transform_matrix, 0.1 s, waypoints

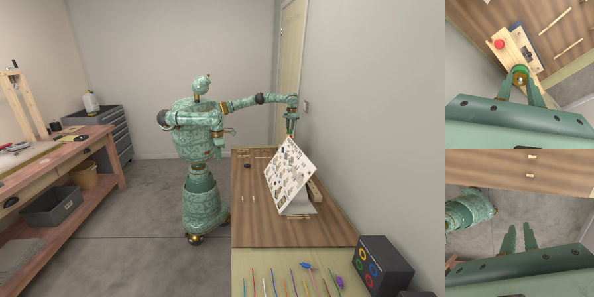R 586 -230 274, 0 0 -100, 91 -41 0, 17. L 562 474 251, 0 1 -100, -100 9 1, 29. Base. Camera 1355 -831 765, -70 58 -41, 65 76 -5
right matrix: 0.411 0.912 -0.003 0.586 0.912 -0.411 0.001 -0.230 -0.001 -0.003 -1.000 0.274; gripper: 0.017
left matrix: -0.088 -0.996 -0.005 0.562 -0.996 0.088 0.013 0.474 -0.013 0.006 -1.000 0.251; gripper: 0.029
base: 0.000 0.000 0.000

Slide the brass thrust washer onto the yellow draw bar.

right matrix: 0.409 0.913 -0.003 0.586 0.913 -0.409 0.004 -0.231 0.003 -0.004 -1.000 0.274
left matrix: -0.092 -0.996 -0.004 0.562 -0.996 0.092 0.001 0.474 -0.001 0.004 -1.000 0.249; gripper: 0.020
